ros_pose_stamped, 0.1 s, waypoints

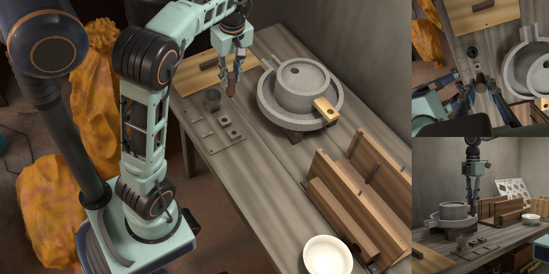R 392 218 227, 1 1 -100, 100 0 1, 26. Base. Camera -54 -475 1070, 27 52 -81, 87 -49 -2
pose: {position: {x: 0.3916, y: 0.2182, z: 0.2267}, orientation: {x: 0.709, y: 0.706, z: 0.007, w: 0.001}}
gripper: {position: 0.0265}
base: {forward: 0.0000, left: 0.0000, turn_left: 0.000}

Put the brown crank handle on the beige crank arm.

pose: {position: {x: 0.4088, y: 0.2035, z: 0.2448}, orientation: {x: 0.709, y: 0.705, z: 0.004, w: 0.000}}
gripper: {position: 0.0000}
base: {forward: -0.0003, left: -0.0002, turn_left: 0.000}
